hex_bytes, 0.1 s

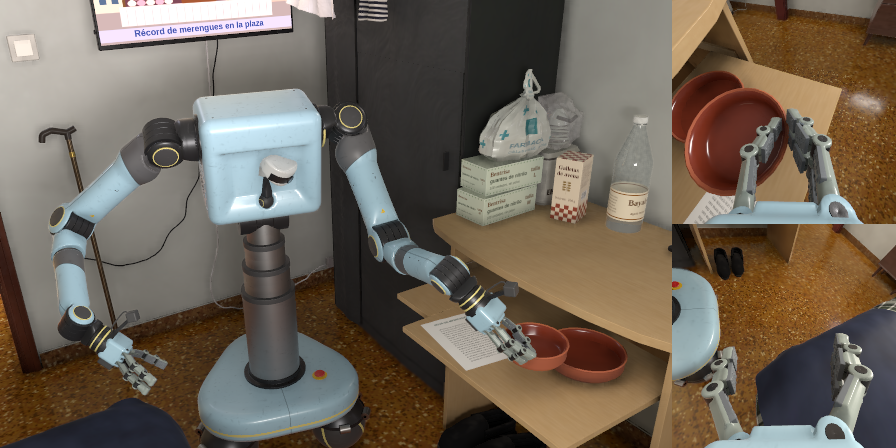R -450 905 1214, 79 59 -13, 3 -25 -97, 104. L 375 777 1083, 67 64 -37, -58 15 -80, 6. Camera 876, -1 40 92, 100 3 0

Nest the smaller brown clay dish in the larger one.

80080080080080080000080E7AD839800800800FEE
